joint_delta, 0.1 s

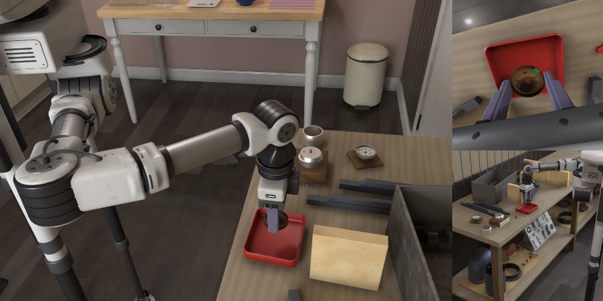R joints 84 95 -89 116 -85 88 -137, 638 -193 873, 0 0 -100, 20 98 0, 49. Torso joints 588. Base. Camera 609 -795 1489, -8 80 -59, 100 5 -7

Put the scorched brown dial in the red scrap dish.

R500495492500492495501495 B500500500
